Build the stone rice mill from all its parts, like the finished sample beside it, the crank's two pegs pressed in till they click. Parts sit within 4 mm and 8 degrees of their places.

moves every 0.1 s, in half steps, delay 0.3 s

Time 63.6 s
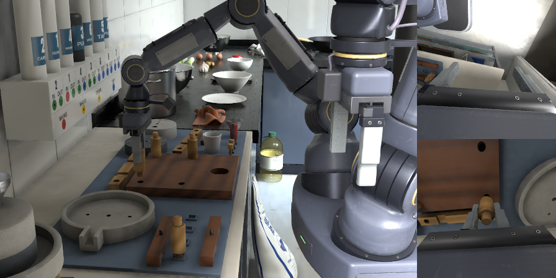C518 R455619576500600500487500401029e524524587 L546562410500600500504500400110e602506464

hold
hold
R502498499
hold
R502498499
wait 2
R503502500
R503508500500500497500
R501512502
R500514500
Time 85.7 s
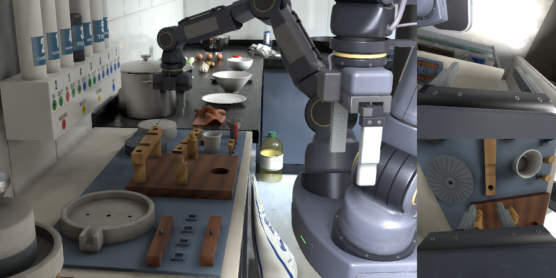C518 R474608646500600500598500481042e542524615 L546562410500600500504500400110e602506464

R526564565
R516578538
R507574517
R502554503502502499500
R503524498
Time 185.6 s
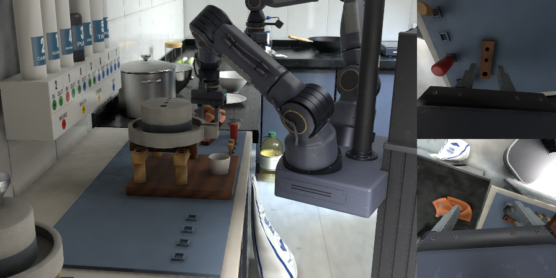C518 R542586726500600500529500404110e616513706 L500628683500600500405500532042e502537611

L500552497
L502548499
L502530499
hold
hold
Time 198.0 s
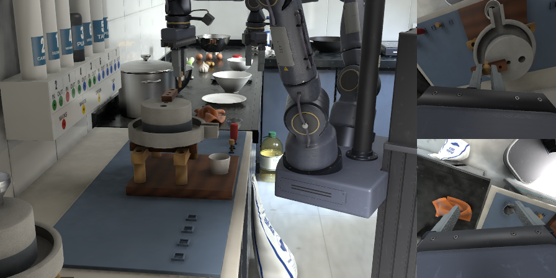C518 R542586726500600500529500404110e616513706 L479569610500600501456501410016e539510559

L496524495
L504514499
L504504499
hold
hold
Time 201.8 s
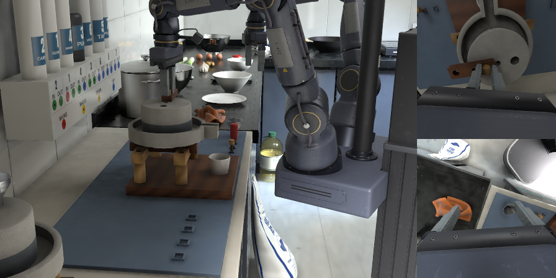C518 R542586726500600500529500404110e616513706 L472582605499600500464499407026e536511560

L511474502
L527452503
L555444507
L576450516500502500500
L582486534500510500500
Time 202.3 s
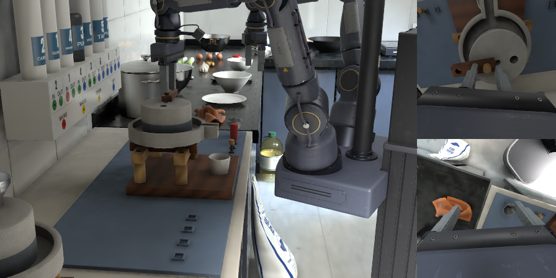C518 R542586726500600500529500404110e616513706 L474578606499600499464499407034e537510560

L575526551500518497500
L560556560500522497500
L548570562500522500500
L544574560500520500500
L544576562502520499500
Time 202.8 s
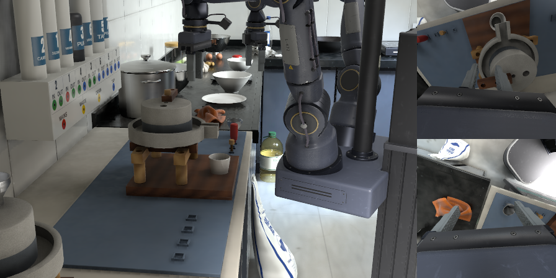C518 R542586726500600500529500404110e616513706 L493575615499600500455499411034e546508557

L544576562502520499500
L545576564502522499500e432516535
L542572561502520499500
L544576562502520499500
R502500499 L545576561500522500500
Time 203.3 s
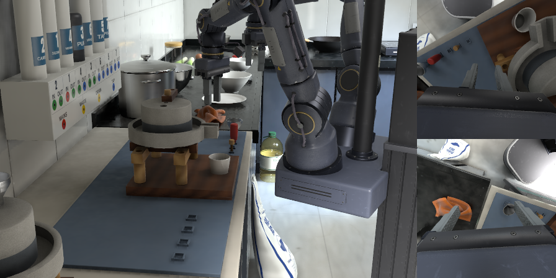C518 R542586726500600500529500404110e616513706 L504596632499600499439499421034e535510563

L543572558500520500500
L539564553502518499500
L529552543503514500500
L517526523501508502500
L508508507
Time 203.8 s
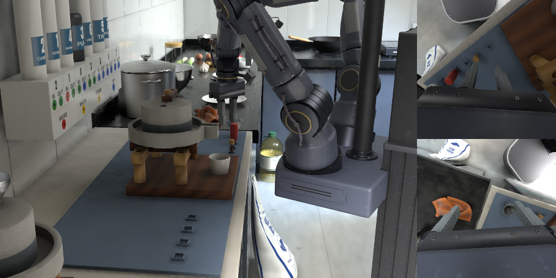C518 R542586726500600500529500404110e616513706 L516616648500600499425500434034e517517579

hold
hold
L499520498
L499542498
L500550497502500499500
L500546497
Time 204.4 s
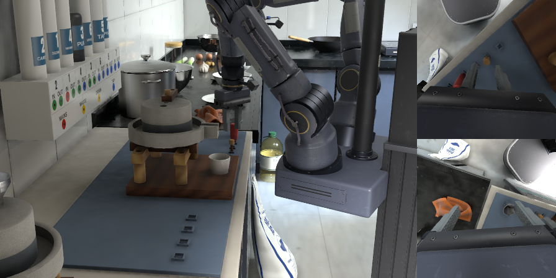C518 R542586726500600500529500404110e616513706 L519622653500600500421500438034e513520588

L500526497
L502508499
hold
L502498499500500500466
hold
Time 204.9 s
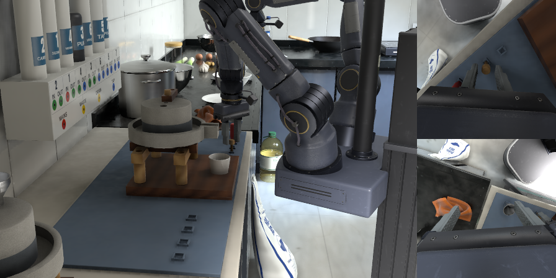C518 R542586726500600500529500404110e616513706 L518633653500600500421501438034e509524593

hold
hold
hold
hold
hold
hold
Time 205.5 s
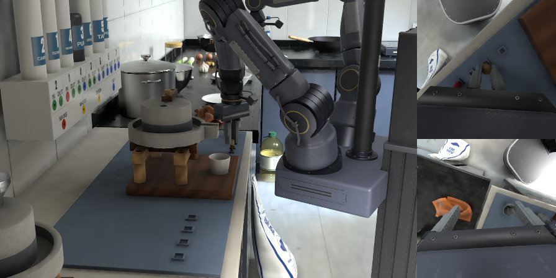C518 R542586726500600500529500404110e616513706 L518633653500600500421501438017e509524593

L500470497e504494482
L499440496
L490424487500502500500
L478418477500506500500
L461418461500512500500
L449420451500518500500
L442422446500522500500
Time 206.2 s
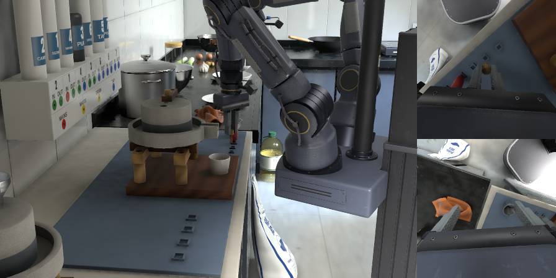C518 R542586726500600500529500404110e616513706 L517622652500600501421500439016e513520586

L441424444498522501500
L440422442498520501500
L441424444498520501500
L442424446500520500500
L444424444500520500500
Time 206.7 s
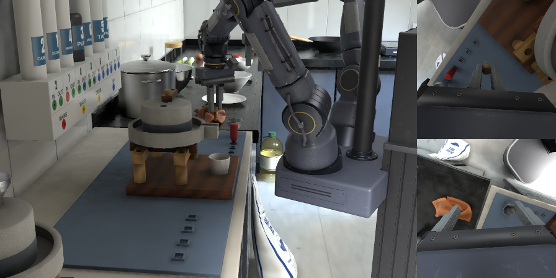C518 R542586726500600500529500404110e616513706 L503601639500600501412500452016e524514568

L441422444498520501500
L442424446498520501500
L441424444498520501500
L444430444498518501500
L455466456500516500500
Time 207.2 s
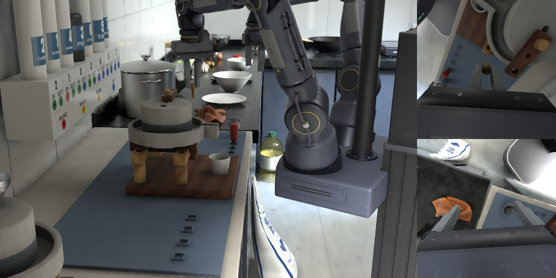C518 R542586726500600500529500404110e616513706 L487579625500600501405500469016e533511561

L467502469500512500500
L483522483
L496524495
L504516499
hold
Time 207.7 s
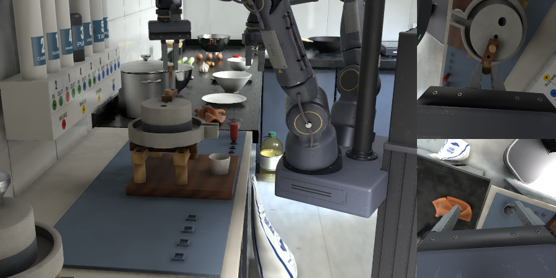C518 R542586726500600500529500404110e616513706 L474567612500600501401500485016e532512560

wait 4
L503498500
hold
hold
hold
L503504500
L504508502498500501500
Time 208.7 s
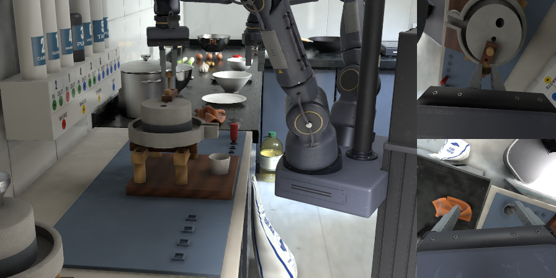C518 R542586726500600500529500404110e616513706 L473571612500600500401500485016e532512560

L503514500
L502518499
L502522499
L502522499e491506494
L502522499
L500520497
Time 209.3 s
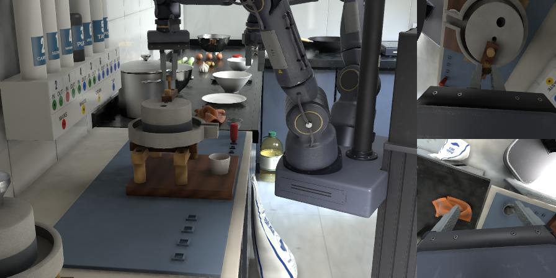C518 R542586726500600500529500404110e616513706 L473574612499600499401499485016e532512560

L502512499
hold
hold
hold
L502508499
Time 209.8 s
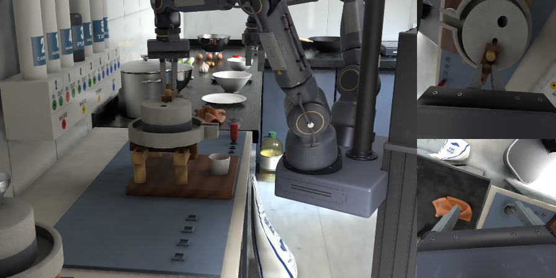C518 R542586726500600500529500404110e616513706 L473579612500600500401499485016e531513559

L502516499
L502520499
L502522499
L502526499
L502526499
L502524499
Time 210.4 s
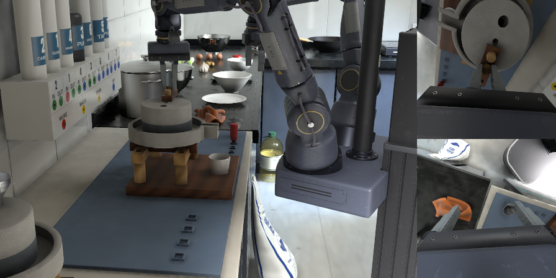C518 R542586726500600500529500404110e616513706 L473581612499600500401499485016e530513559

hold
hold
L502510499500500500500
L502498499
L503496500
hold
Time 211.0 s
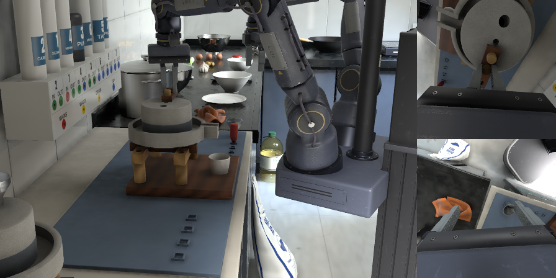C518 R542586726500600500529500404110e616513706 L473582612499600500401499485016e530513559

hold
hold
L503496500501500502518
hold
hold
hold
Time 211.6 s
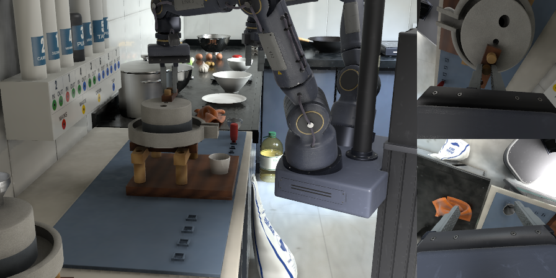C518 R542586726500600500529500404110e616513706 L473582612500600499401499485016e530513559

hold
hold
L503494498500500500508
L512474499
L526452501
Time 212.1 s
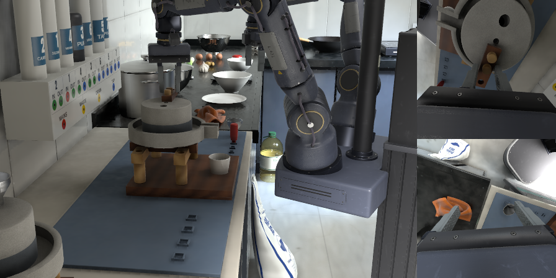C518 R542586726500600500529500404110e616513706 L473582612499600500401499485034e531513559

L552442506
L575448514
L582480537500496500500
L574516557499492498500
L559544570499492498500
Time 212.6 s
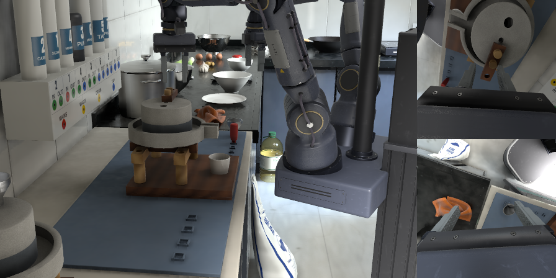C518 R542586726500600500529500404110e616513706 L479573613499600500401499485042e536511558

L545558574500492500500
L540564575502492499500
L539562573502492499500
L540564575502490499500
L541564576502490499500
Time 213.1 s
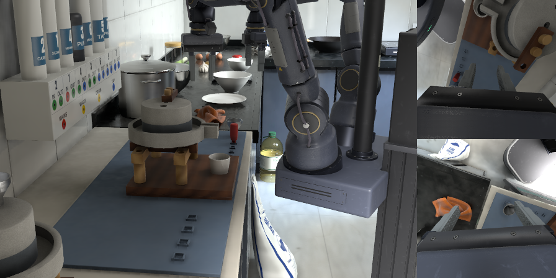C518 R542586726500600500529500404110e616513706 L496579628499600499402499479042e535511561

L540564575503492500500e439528562
L540564575501492502500
L541562572502490499500
L543564575502490499500
L539562573502492499500
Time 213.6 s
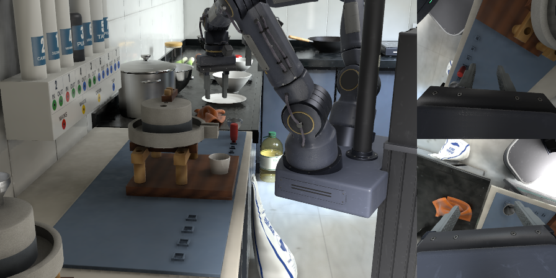C518 R542586726500600500529500404110e616513706 L507596649500600500404499471042e518516575

L539562573500492500500
L534552562501492502500
L528544551503494500500
L516524528
hold
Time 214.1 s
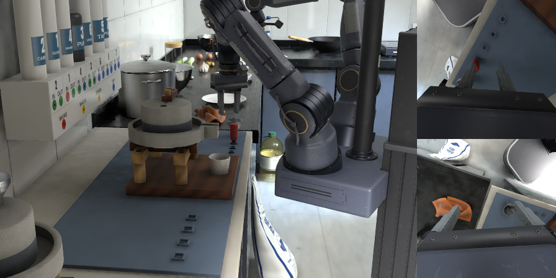C518 R542586726500600500529500404110e616513706 L518614669500600499407500463042e509525598

L500498497
hold
hold
hold
L499498496
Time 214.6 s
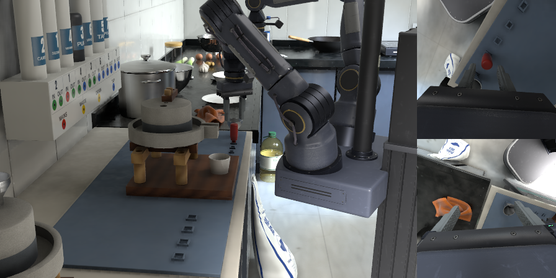C518 R542586726500600500529500404110e616513706 L522620677500600500408500461042e509528607

hold
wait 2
L500522497e489514508
L500544497
L500552497
L502546499
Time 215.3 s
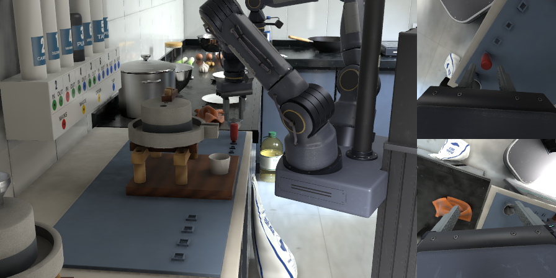C518 R542586726500600500529500404110e616513706 L521620676500600500408500461042e509528606

L502528499
hold
hold
L502498499498498501460
L502498499498498501460
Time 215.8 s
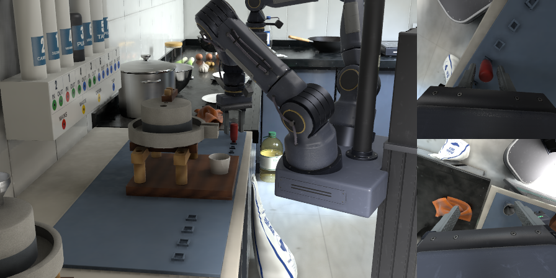C518 R542586726500600500529500404110e616513706 L521631676500600500408500461042e506533610

L502498499500500500460
hold
L500500497500500500460
hold
hold
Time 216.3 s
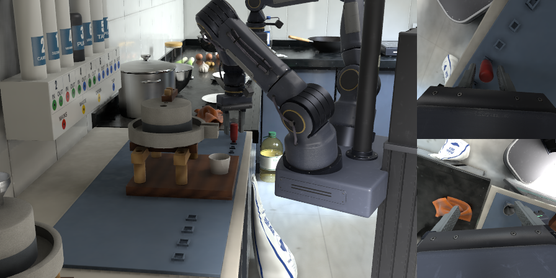C518 R542586726500600500529500404110e616513706 L521631676500600500408500460040e506533611

hold
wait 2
L499472496
L493446490
L480432473500494500500
L463428453502486499500
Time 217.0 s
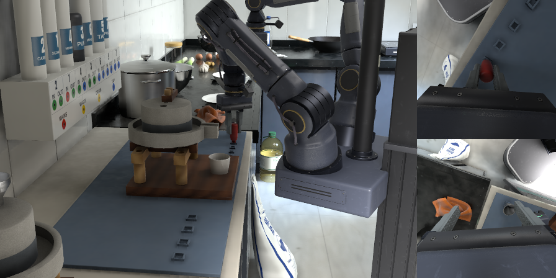C518 R542586726500600500529500404110e616513706 L521631676500600499408500460025e506533611

L454430442502484499500e509470421
L450430440500484500500e513472423
L449428438498484501500e521472427
L449428438498484501500
L450430440500484500500
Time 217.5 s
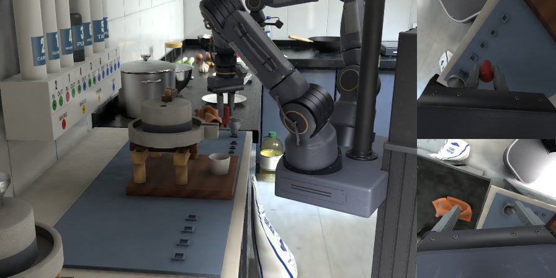C518 R542586726500600500529500404110e616513706 L513613666500600500412500452024e509524596

L449430438500484500500
L450432440500484500500
L449428438500484500500
L452428438497484500500
L452428438497484500500
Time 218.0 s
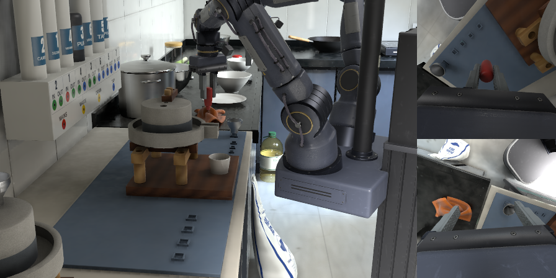C518 R542586726500600500529500404110e616513706 L498593650500600500421500439024e517517577

L450430440500484500500
L449430438500482500500
L450432440498482501500
L452436441498482501500
L463472453500488500500
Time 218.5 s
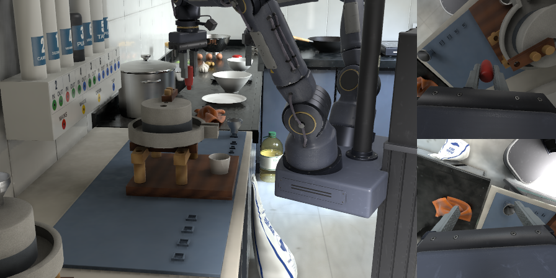C518 R542586726500600500529500404110e616513706 L485574633501600500431501428024e526513567

L476510468500494500500
L490526483
L499524496
L503514500
hold
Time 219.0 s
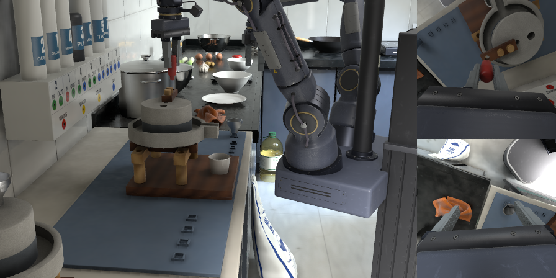C518 R542586726500600500529500404110e616513706 L474567621501600500440500420024e528513565

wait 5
L503498500
hold
hold
hold
L502502499
L503508500
L503512500498500501500
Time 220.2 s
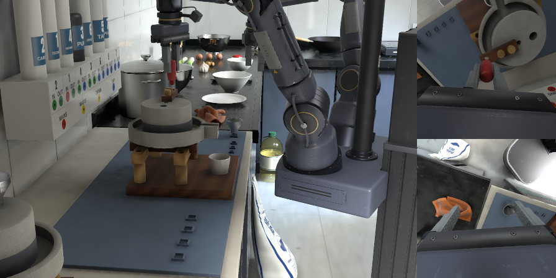C518 R542586726500600500529500404110e616513706 L474569621500600500440500420024e528513564

L502514499
L502516499
L502518499
L502518499
L502518499
